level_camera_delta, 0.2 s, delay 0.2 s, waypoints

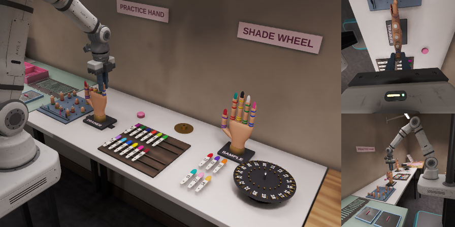R -260 571 1239, 1 100 0, 57 0 82, 16. Base. Camera 1558, 2 49 87, 100 -4 0

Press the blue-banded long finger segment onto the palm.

R501511500501500500485 B500500500
